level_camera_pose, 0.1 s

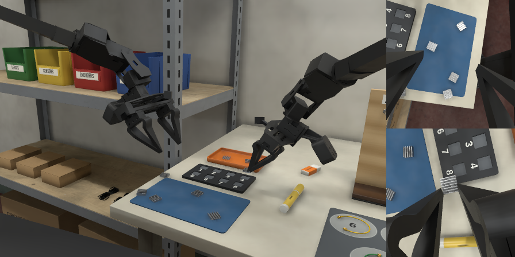R 142 276 658, -44 88 19, 49 6 87, 19. L -50 220 639, 49 81 -31, -52 -2 -86, 66. Camera 341, 1 28 96, 100 -2 0
R535569415456588519549506587019 L487555410549581469448498414066

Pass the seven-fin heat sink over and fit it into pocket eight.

R536573418457589517549508587016 L487555409549581469448498414066
